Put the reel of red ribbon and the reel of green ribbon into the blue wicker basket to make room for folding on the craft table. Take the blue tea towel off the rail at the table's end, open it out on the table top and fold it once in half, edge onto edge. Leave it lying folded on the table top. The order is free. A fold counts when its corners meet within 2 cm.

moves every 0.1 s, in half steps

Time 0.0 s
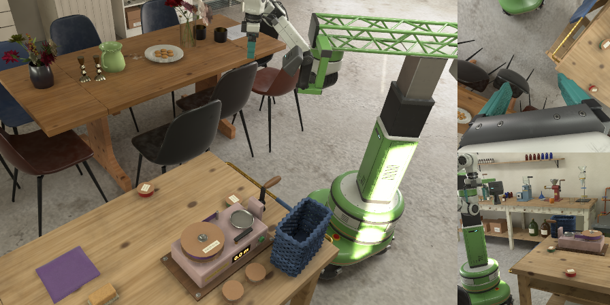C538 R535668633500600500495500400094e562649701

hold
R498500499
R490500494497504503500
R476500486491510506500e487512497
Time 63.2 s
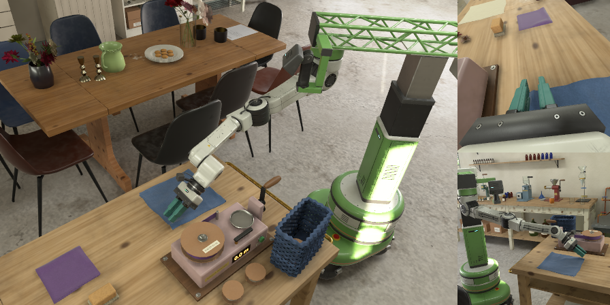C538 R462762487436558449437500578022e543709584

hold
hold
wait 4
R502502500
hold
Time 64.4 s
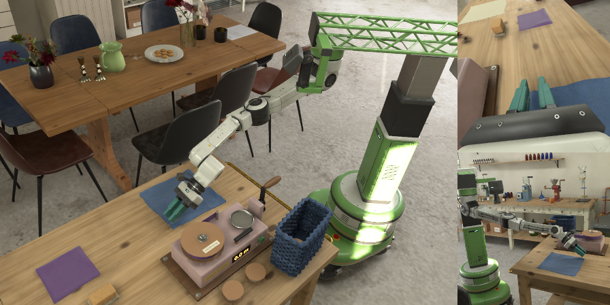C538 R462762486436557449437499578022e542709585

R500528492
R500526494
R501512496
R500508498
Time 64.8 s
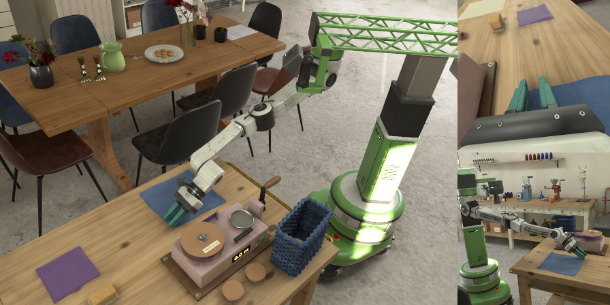C538 R462767485436557449437499578025e548711579

R500504498498500500500
R499498496
R497498497499502502500e508492490
R502512500500500500500e503490495
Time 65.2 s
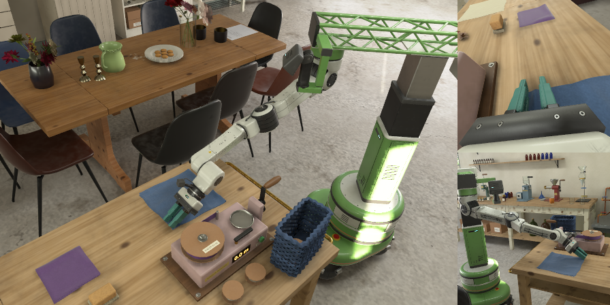C538 R462767484436556448437500578025e550711576

R501518504e498494500
Re500498500
R502504501
R502500501500502500496e500502498
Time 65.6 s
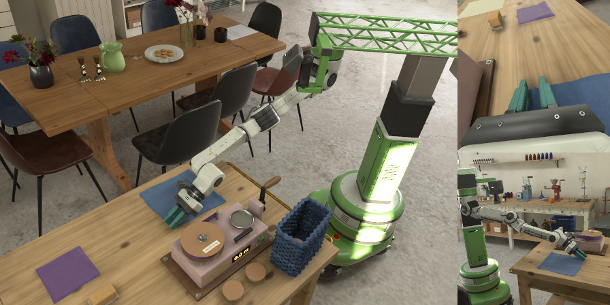C538 R462770485436557448437500578025e550710576

Re498504500
R500500500
hold
R500500500500500498496
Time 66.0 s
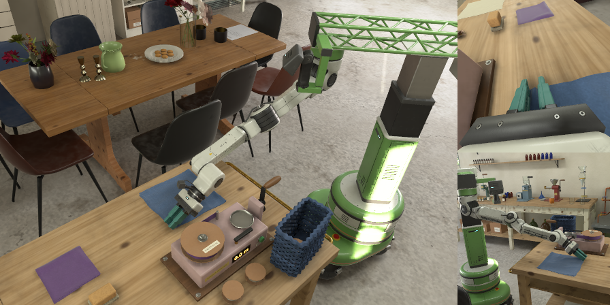C538 R462770485436557449438500578017e550711576

hold
R500500500500500500496
hold
R502500500500498500497
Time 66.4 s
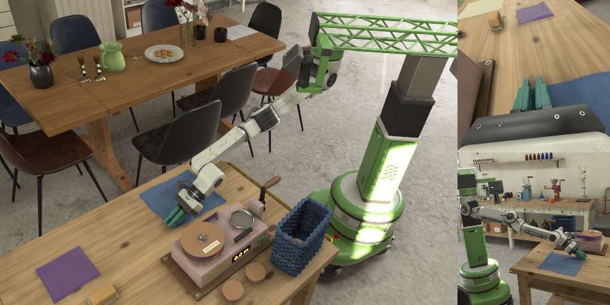C538 R462770485436557449437500578010e550711576

hold
R500500502500500500497
Re500494494
hold
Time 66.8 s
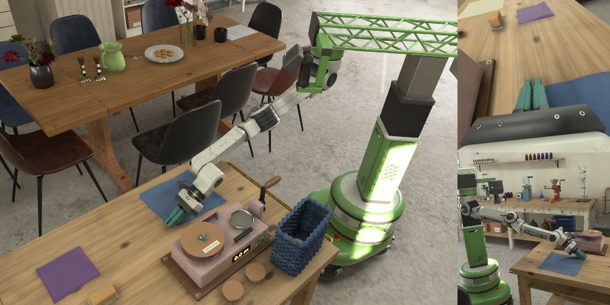C538 R462770485436557448437500578007e550711576

hold
R500500500500500500497
hold
hold
hold
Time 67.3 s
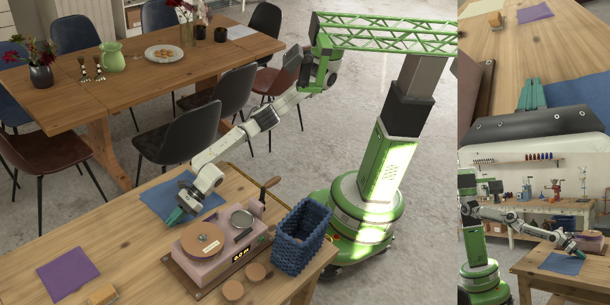C538 R462770485436557448437500578003e550711576

R494480501500498500497e484508518
R499476502502496500500e472516536
R507482504503494497500e470512537
R511480503505492497504e473506534
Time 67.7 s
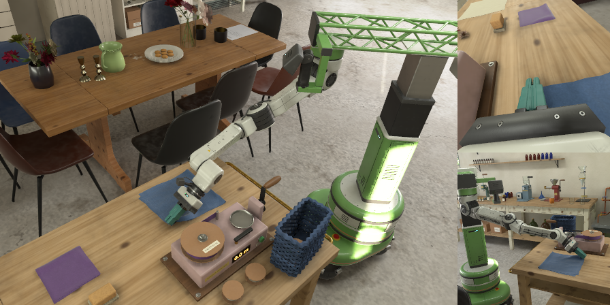C538 R462767485437558447435499576003e546713582

R510454508507486496500
R511436512507482496500
R511440512508484498500
R508458506506488499500
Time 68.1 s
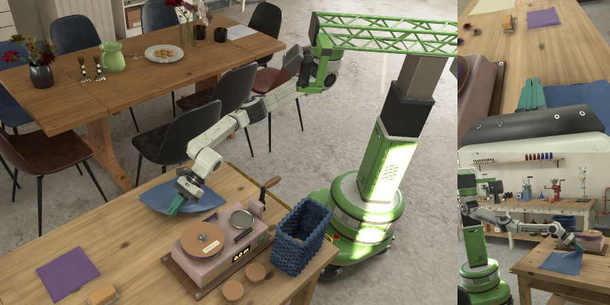C538 R464756487444562445428496569003e539712591

R504480501
R500494502
hold
hold
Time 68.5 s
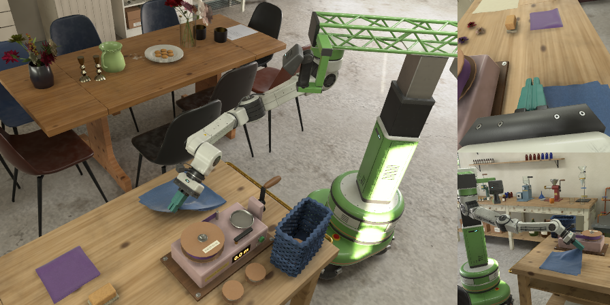C538 R465753488446563444426496567003e538711592

hold
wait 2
R500508500e500508500
R500524500e500524500
R500540500e500540500
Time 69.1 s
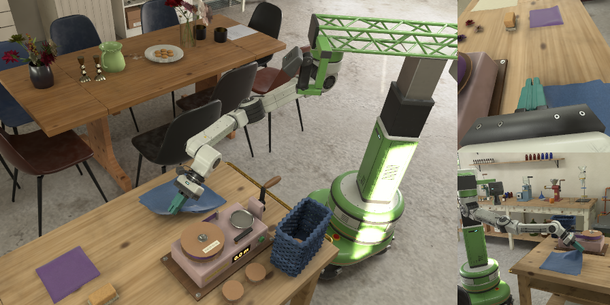C538 R465757487446563444426496567003e538713592

R500546500e502546500
R500546500e502544500
R500540500e500540500
R500526500e499532502
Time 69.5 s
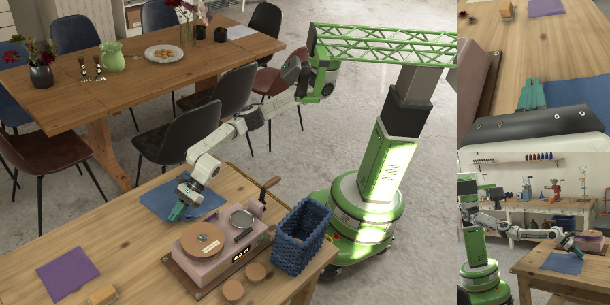C538 R465767487446563444426496567003e538723592

hold
hold
hold
hold
hold
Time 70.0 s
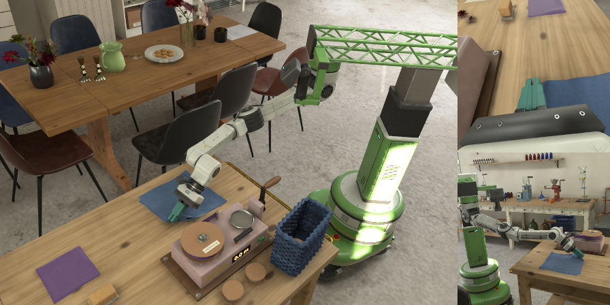C538 R465767487446563444426496567003e538724592

R501506489496504501500
R501512479490508502500
R501512473490510502500
R500510477490510502510
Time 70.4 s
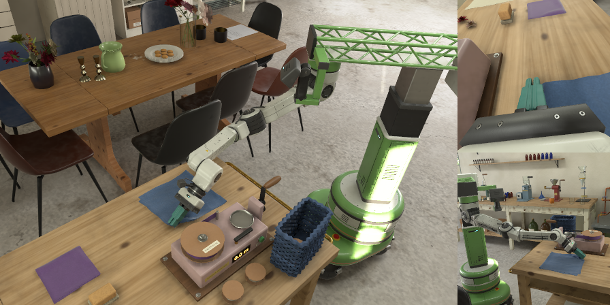C538 R465769484443560444429499571003e541725588

R501504487494506501506
R500502498
hold
R500500498
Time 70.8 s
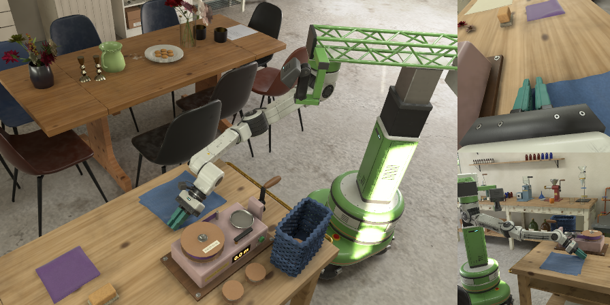C538 R465770482441558444431500572012e542724586

R495498495
R494498491
R492498492
R492500494
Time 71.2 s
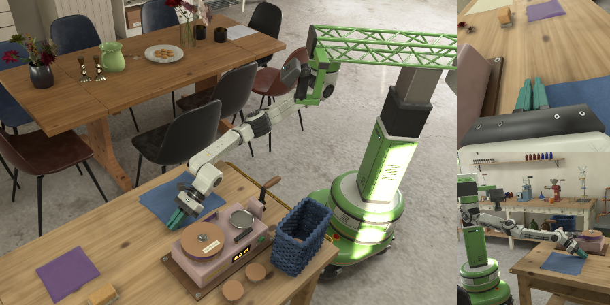C538 R463769481441558443431500572008e546722581

hold
hold
hold
R500494500500502502500
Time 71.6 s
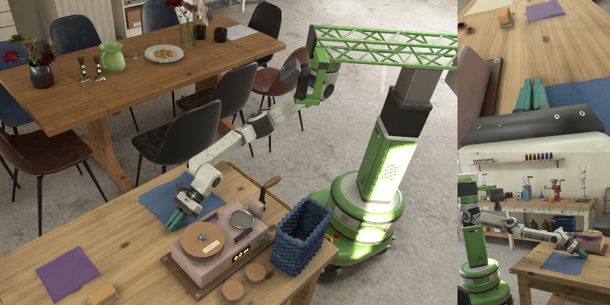C538 R463770480441558444431500572008e547721578

R498490500499504502500
R493486498
R495494497
hold
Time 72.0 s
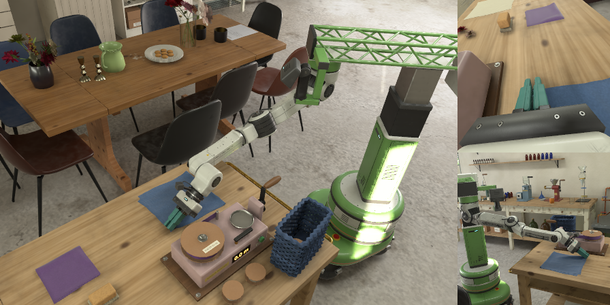C538 R462768480440557444432500573008e549718576

Re506492492
R500500500
hold
hold
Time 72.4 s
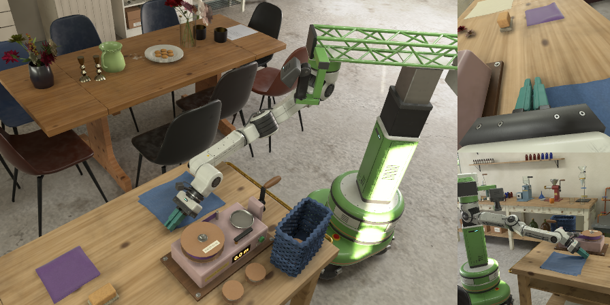C538 R462768480439557444432500574008e550717575

R505502497502498500507e493502506
R503502497e487504514
R499498502e488506511
R497496503e495500505
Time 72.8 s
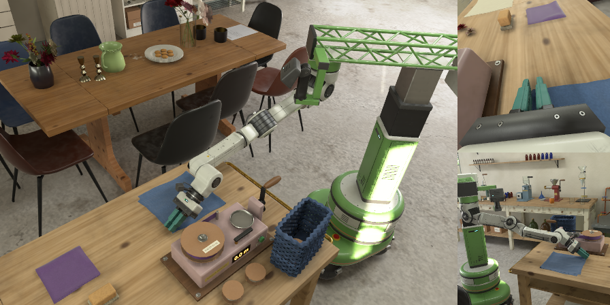C538 R462768480440557444432500573015e548718576

Re499498502
hold
hold
hold
R502502500
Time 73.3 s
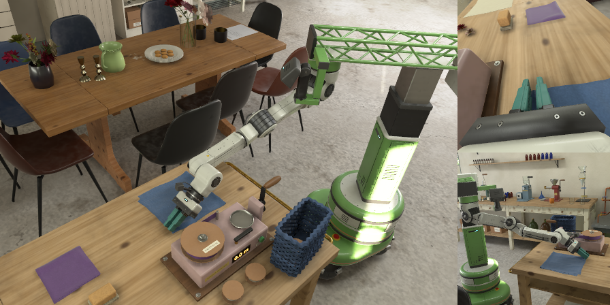C538 R462768480440557444432500573015e548718577

R502504500500500498496e495510505
R502504500
hold
R502498500500500500497
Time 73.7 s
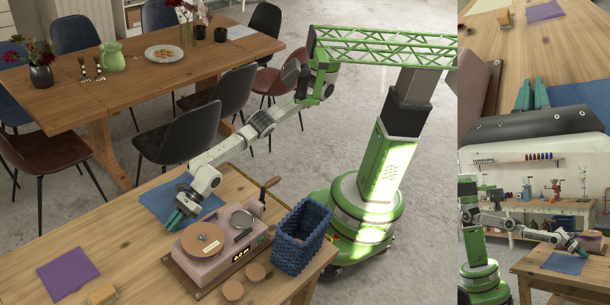C538 R462769480441558444432500573011e548719577

hold
R500500500500500500497
hold
hold
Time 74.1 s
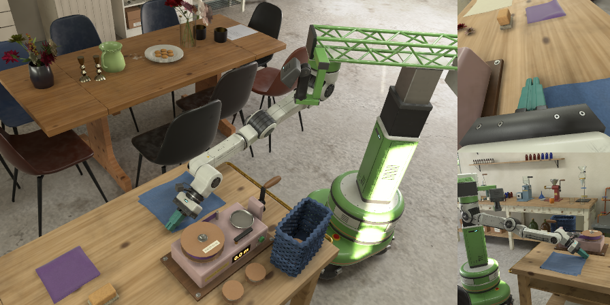C538 R462769479441558444432500573002e548719577

R500498500
hold
R500498500500500500506
hold
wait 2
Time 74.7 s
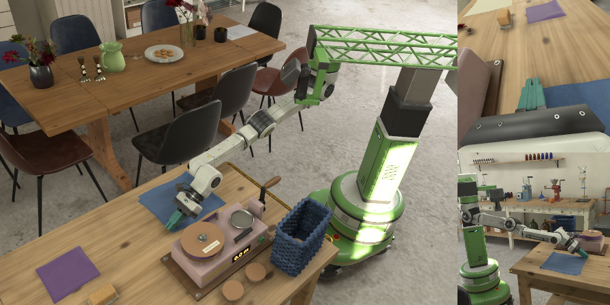C538 R462769479441558444432500573002e548719577

hold
hold
R500482506502496501500e487532522
R507466511504490501500e472542544
R517454516506484499500e464530553
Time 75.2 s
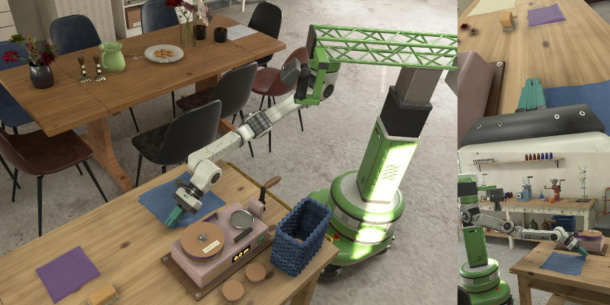C538 R463764481443559443428498570002e545724582

R519446518508482498500e466510546
R513450517508484498500
R509464512506488499500
R503478505
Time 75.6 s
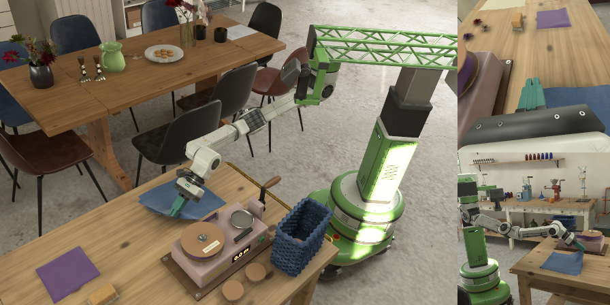C538 R466755484449562440422496562002e540725589

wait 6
R500498500
hold
hold
R506490507502496500500
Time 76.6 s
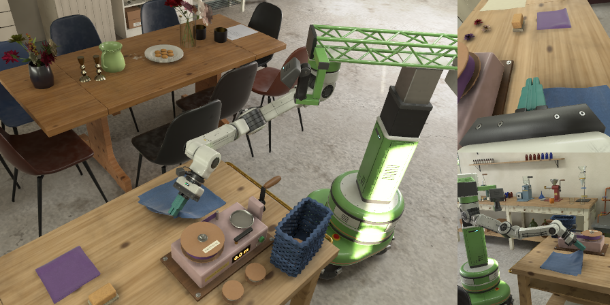C538 R466755484449562440422496562002e539724590

R514478513504492499500
R522466521506490499500
R529460526505488497500
R530456528507486496500
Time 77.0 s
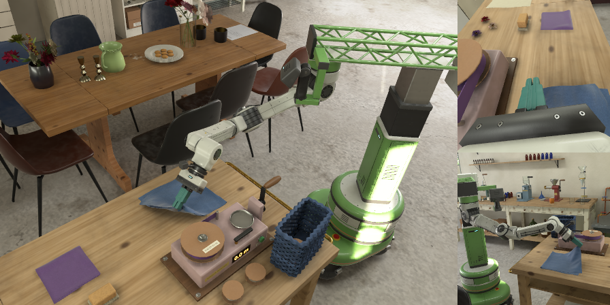C538 R470748488454564439418495556002e536725596

R527460526508486498500
R524466521506488499500
R516478514503492497500
R508488506
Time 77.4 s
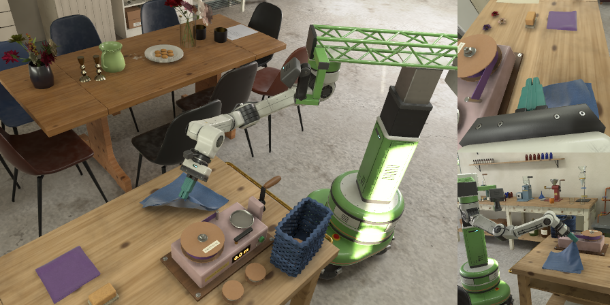C538 R475742492460568438413494549002e533725600

hold
hold
hold
hold
R500498500511480520500
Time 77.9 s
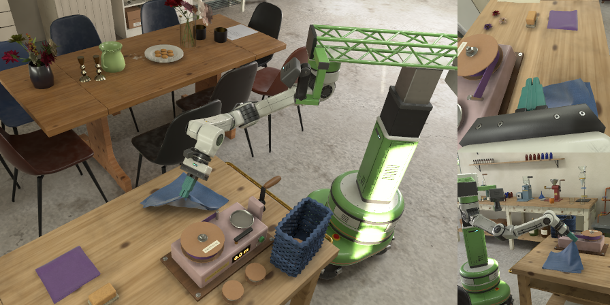C538 R475741493461568438413494549002e533724600

R500498500524458539500
R500498500534442553500
R502500500540432560500
R502500500541428566500
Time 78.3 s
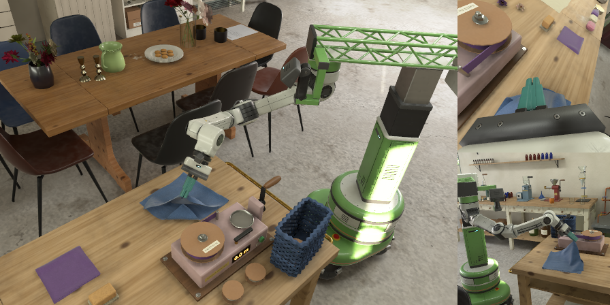C538 R475741493460568438411454507002e532722602

R500498502541428566500
R500500502543426565500e497490505
R500500500543428565500
R500500500538436559500
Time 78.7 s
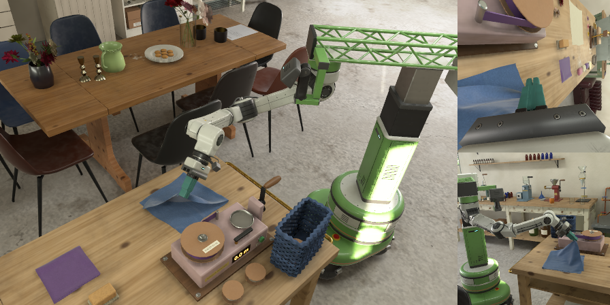C538 R475741493461568438454427449002e531719603

R500498500531448548500
R500500500518468529500
hold
R500498502500498502500
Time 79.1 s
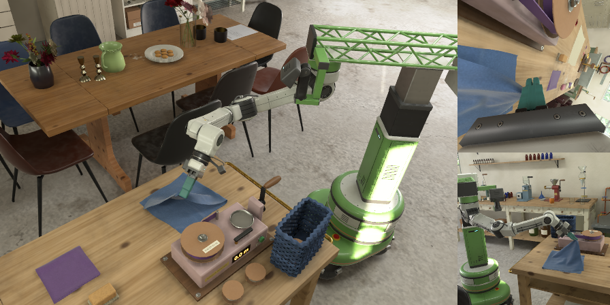C538 R475741493461568438487429431002e531718603

hold
hold
hold
R498498517501506496500
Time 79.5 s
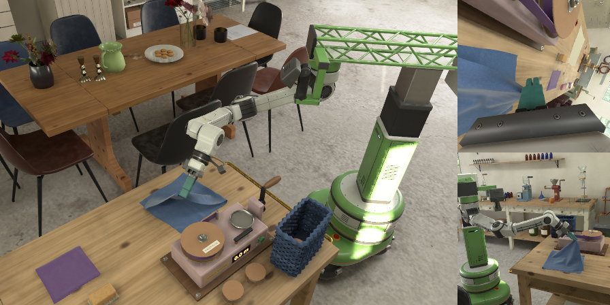C538 R475741493461568438486429431002e531718604

R496494540499510490500
R492490566498516482500
R492492581498520476500
R492490591497522474500e484514558
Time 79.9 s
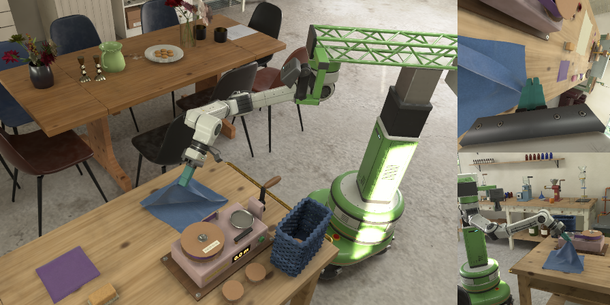C538 R473739508463572442468431435002e527719613

R491490593497524474500e487514563
R491488595499524471500
R498482591499524471500
R516470580497524472500
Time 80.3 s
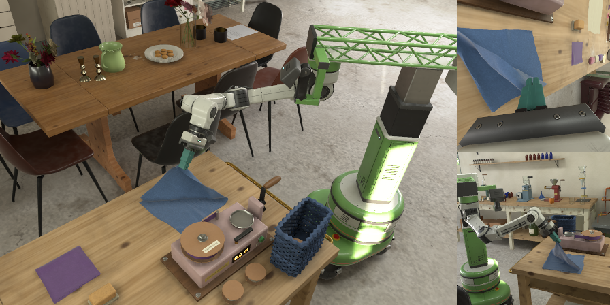C538 R472736527468578447443439444002e525720627

R534460570497524472500
R548450560499524471500
R556446552499524473500
R566458547499524473500e498494525
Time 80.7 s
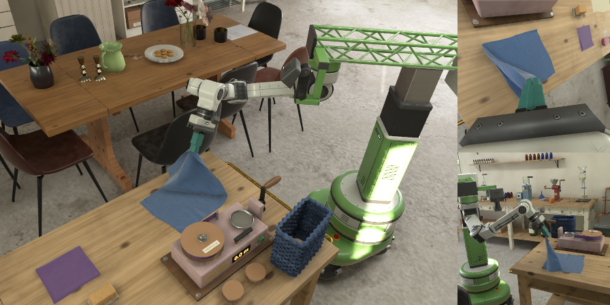C538 R483726540474583451424451458002e524717636

R571478544499524471500
R579506536496526470500
R584528530496526470500
R587538525499524471500
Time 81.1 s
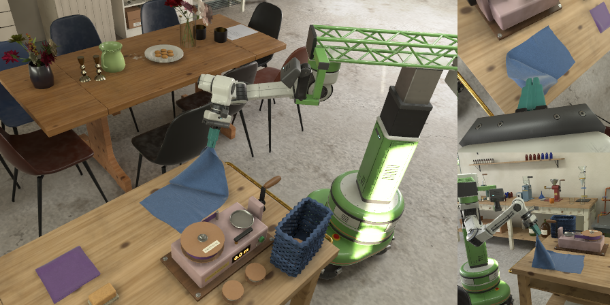C538 R499728548483587453409468475002e524722642

R587540525499524471500e512552515
R586542523496524470500e512544524
R586544521496524470500e512534530
R589544517498524469500
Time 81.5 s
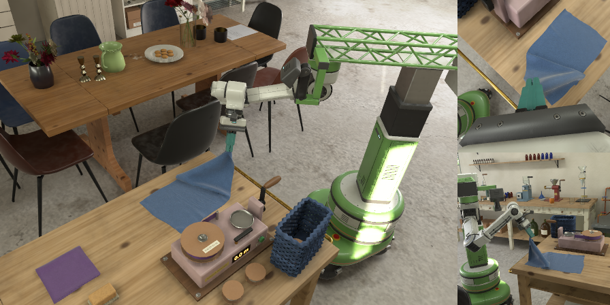C538 R518737553493588453401488493002e527731648

R587546511499524471500
R584548507499524471500e515538519
R582552506497526472500e518538520
R573560502497526472500
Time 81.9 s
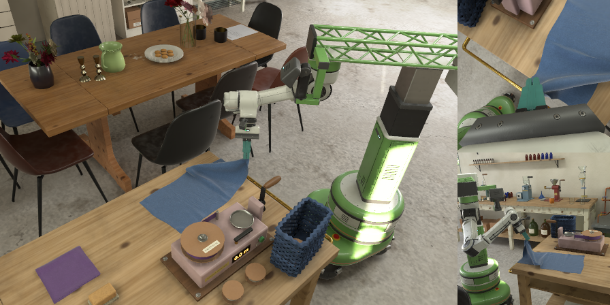C538 R535748555502588452401509512002e530740651

R561572497497524472500
R550576493497522472500
R541574492498520476500
R531558492499516482500
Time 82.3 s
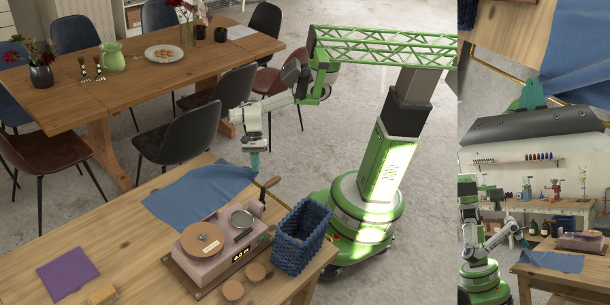C538 R546764553511586450408527527002e538756653

R521538495499512488500
R510520499
R502506500500502498500
hold
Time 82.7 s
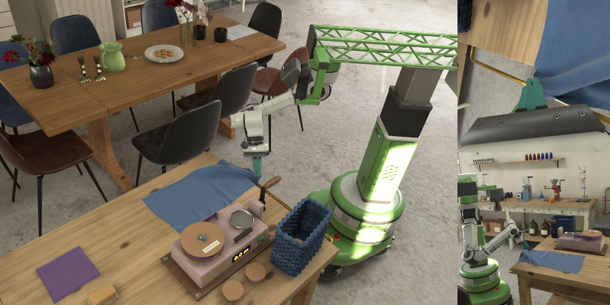C538 R548768553512585449410531530002e542761654

hold
hold
R506504499
R512508497
R516510496
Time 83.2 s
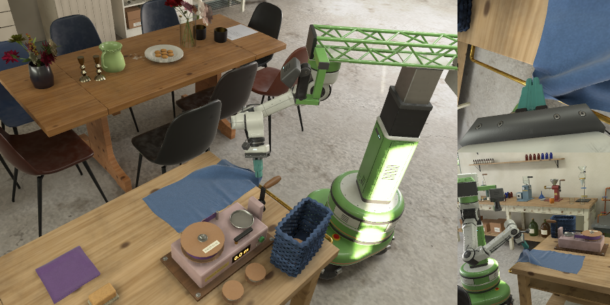C538 R549769553512585449410531530002e542761653

R514508498500500500528
R508504498
R502502500
R500500500
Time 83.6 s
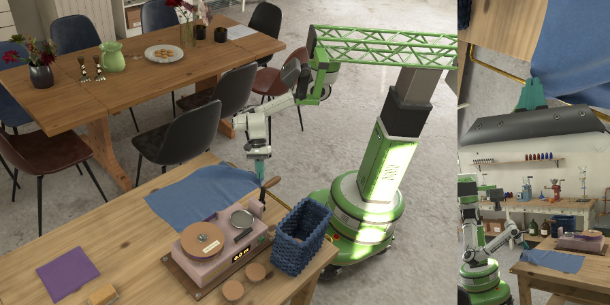C538 R550770552512585449410531530007e543762653

hold
hold
hold
hold
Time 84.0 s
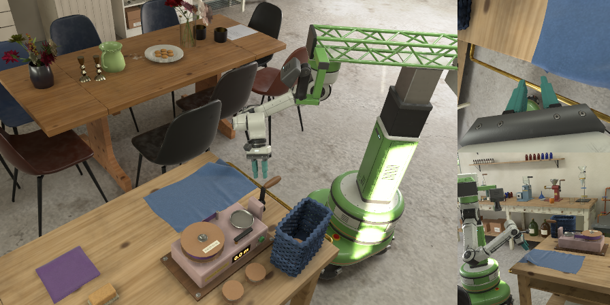C538 R550770552512585449410531530030e543762653

hold
hold
R495482503
R485464508500500500504
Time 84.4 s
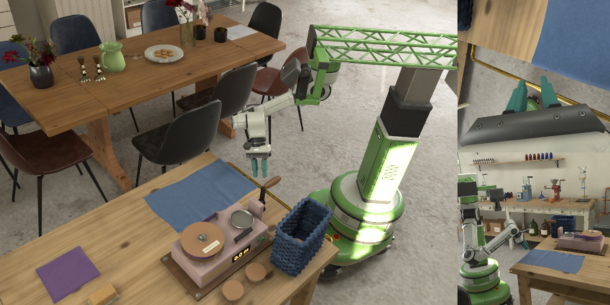C538 R549767553512585449410531530030e542761653

R474442511
R458432506500502500513e469456491
R438444491498510509500
R420468471494518516522
